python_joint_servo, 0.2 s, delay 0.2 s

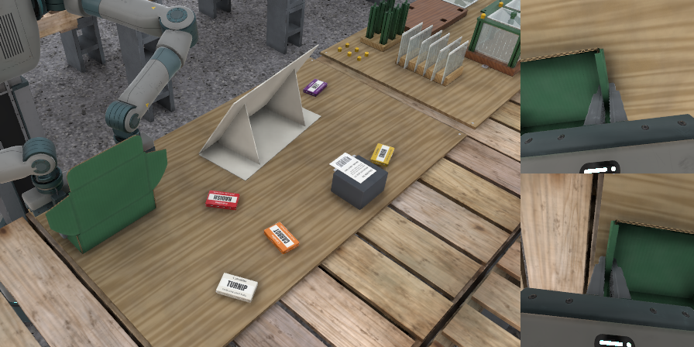R joints 68 29 -77 97 -109 94 -115, 608 -129 29, 1 0 -100, 0 100 0, 9. L joints 86 26 -104 97 83 -74 73, 605 101 21, 2 0 -100, 0 100 0, 9. Torso joints 757. Base. Camera 1599 -425 1083, -51 53 -68, 71 71 2
right.servo_j([1.189, 0.510, -1.338, 1.702, -1.904, 1.648, -2.006])
right.gripper.move(0.009)
left.servo_j([1.499, 0.454, -1.817, 1.689, 1.452, -1.300, 1.266])
left.gripper.move(0.009)
torso.move(0.757)
base.move(0.000, 0.000, 0.000)

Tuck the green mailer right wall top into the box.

right.servo_j([1.173, 0.508, -1.346, 1.688, -1.916, 1.630, -2.016])
right.gripper.move(0.008)
left.servo_j([1.497, 0.452, -1.816, 1.682, 1.458, -1.300, 1.259])
left.gripper.move(0.000)
torso.move(0.756)
